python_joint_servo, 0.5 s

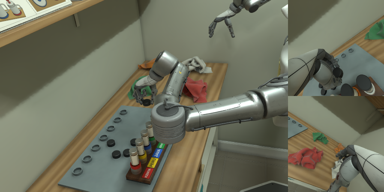R joints 22 138 -15 137 104 -38 47, 471 -400 1101, 0 0 -100, 100 0 0, 104, tips 9 -10 133, 25 112 135, 7 113 135, -11 113 131. L joints 73 60 -62 124 54 -91 87, 646 186 975, 1 0 -100, -98 -17 -1, 30, tips 15 -28 134, 25 -74 135, 6 -74 135, -11 -46 60. Torso joints 620. Base. Camera 64 1085 1602, 48 -73 -49, -86 -49 -12
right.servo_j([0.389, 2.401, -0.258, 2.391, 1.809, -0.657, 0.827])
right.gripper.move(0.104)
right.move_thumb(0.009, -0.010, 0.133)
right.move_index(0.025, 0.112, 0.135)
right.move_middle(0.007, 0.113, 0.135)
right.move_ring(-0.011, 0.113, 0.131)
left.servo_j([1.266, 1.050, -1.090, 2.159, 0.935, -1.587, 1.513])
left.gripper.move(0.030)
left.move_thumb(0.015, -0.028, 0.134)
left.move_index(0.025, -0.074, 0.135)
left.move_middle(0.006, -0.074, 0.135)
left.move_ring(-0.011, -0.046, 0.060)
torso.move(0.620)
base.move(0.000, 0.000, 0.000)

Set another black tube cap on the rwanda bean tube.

right.servo_j([0.382, 2.400, -0.256, 2.392, 1.800, -0.654, 0.832])
left.servo_j([1.153, 1.237, -1.046, 2.353, 0.941, -1.529, 1.510])
left.gripper.move(0.016)
left.move_thumb(0.015, -0.048, 0.128)
left.move_index(0.024, -0.064, 0.133)
left.move_middle(0.006, -0.065, 0.132)
torso.move(0.622)
